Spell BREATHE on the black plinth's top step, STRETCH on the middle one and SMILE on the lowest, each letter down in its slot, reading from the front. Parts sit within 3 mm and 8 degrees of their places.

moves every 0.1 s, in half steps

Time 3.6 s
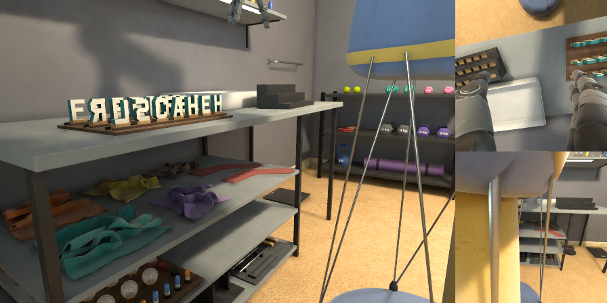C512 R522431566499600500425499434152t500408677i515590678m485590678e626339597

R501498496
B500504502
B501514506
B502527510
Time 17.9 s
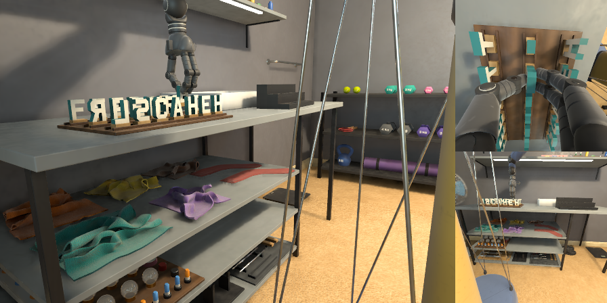C512 R459492513504600497580495441010t500483676i515516677m485515678e531345564

R540386523e554420528
R557398545498498498500e575426536
R572420566e594438541
R581442583500498498500
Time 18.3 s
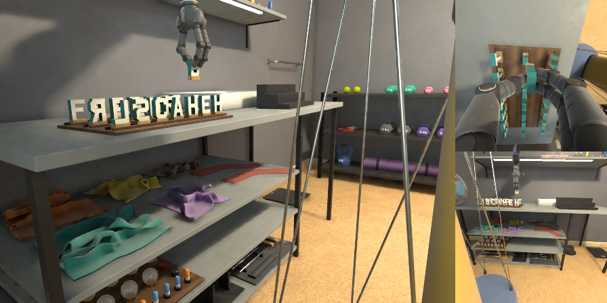C512 R470471523504600497581495442010t500483676i515516677m485515678e547328572

R584458598500498498500
R581470604e608480534
R580478608500498498500e603482527
R577482605500496498500e600484522
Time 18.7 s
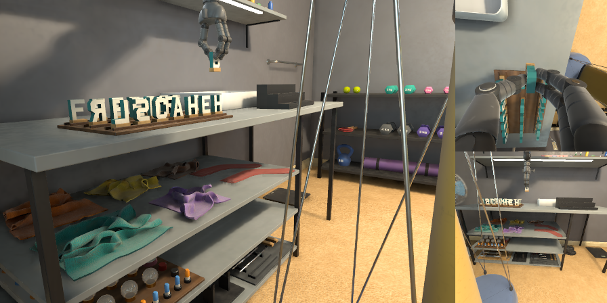C512 R488464546504600497582495443010t500484676i515516677m485515678e571322580

R579484606500496498500e598490518
R578486607e599494516
R582486608500498498500e603512514
R583486604e605530513
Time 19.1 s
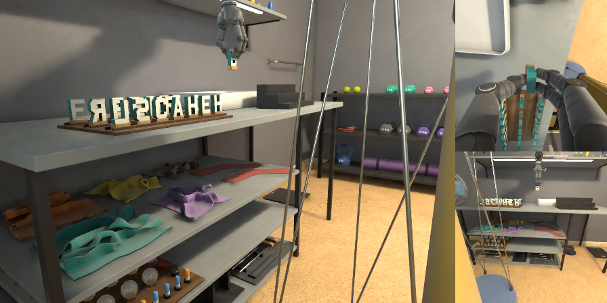C512 R504461570504600496583494445010t500484676i515516677m485515678e594321584

R583492602502496498500e606548511
R583496602e595542505
R586504601e584522499
R586512599502498500500e568516496
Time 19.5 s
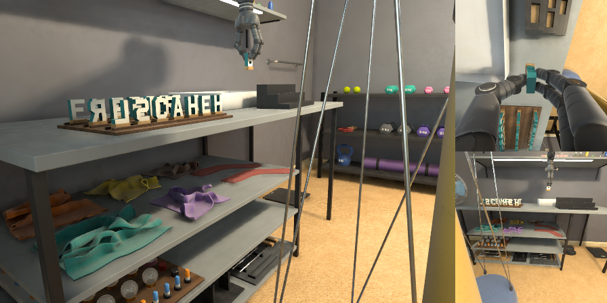C512 R523462593505600497584494446010t500484676i515516677m485515678e616328585

R584518598e556516496
R578526589500498498500e543526498
R566534577e537540498
R545536555e522540500
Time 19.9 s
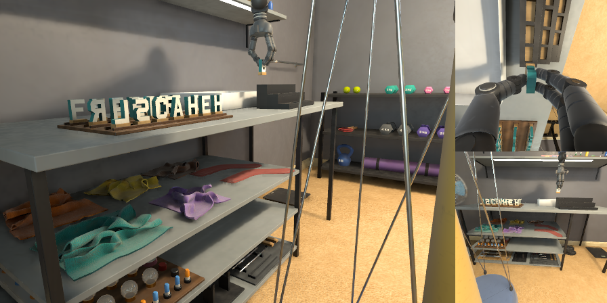C512 R539468614505600496585494448010t500484676i515516677m485515678e627333585

R527532529
R508518510
R502506498
hold
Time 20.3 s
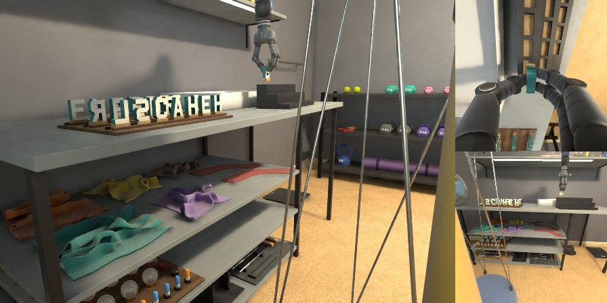C512 R542473618505600496585494448010t500484676i515516677m485515678e628337585

R501496496502500500500
R500496498
R498498498
R498502500500498500500
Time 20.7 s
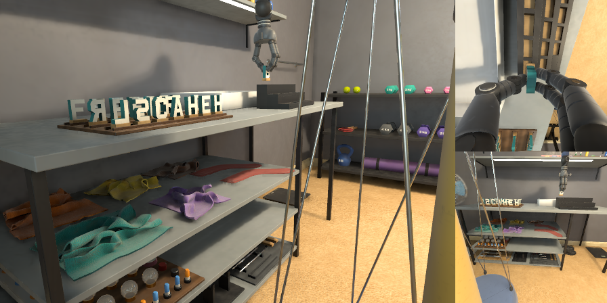C512 R542473618505600497585494448010t500484676i515516677m485515678e628337585

R498504502
R498506502500498502500
R498506500498498502500
R500504500
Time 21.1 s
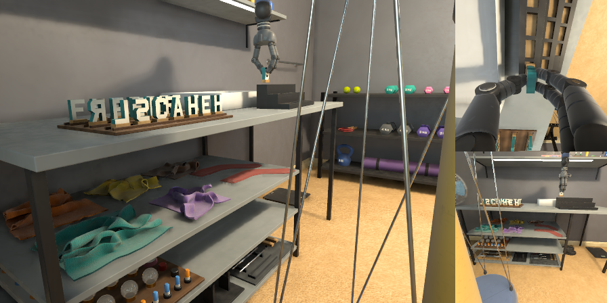C512 R542475619504600496586494449010t500484676i515516677m485515678e627338585

R500504500
R500504498
R500504498
R500506498
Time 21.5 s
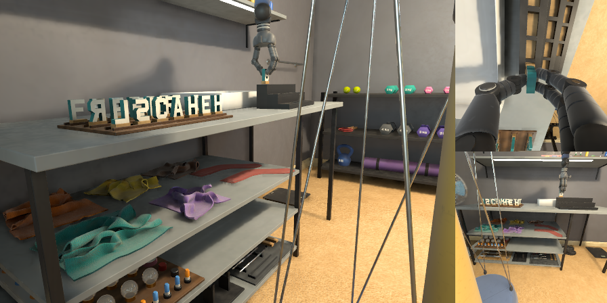C512 R542477620504600496586494449010t500484676i515516677m485515678e626338585

R501508496
R501510496
R500508498
hold
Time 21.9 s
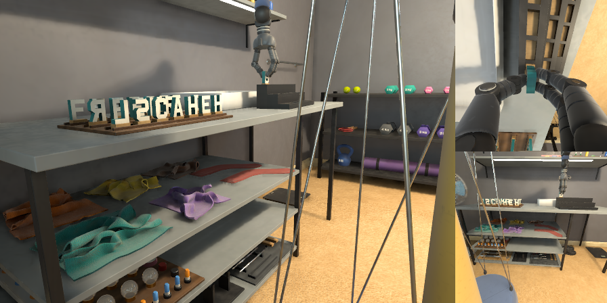C512 R542480620505600496586494449010t500484676i515516677m485515678e625340585

R499498496
hold
hold
Rt500505498i500496499m500495499
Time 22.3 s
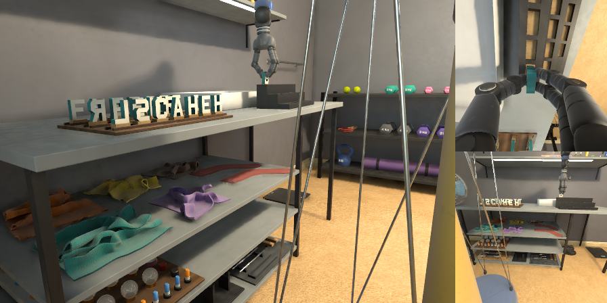C512 R542480620504600496586494449010t500484676i515516677m485515678e625340585

Rt500499500i500499500m500499500
Rt500498500i500501500m500501500
Rt500498500i500503500m500503500
Rt500497500i500504500m500504500
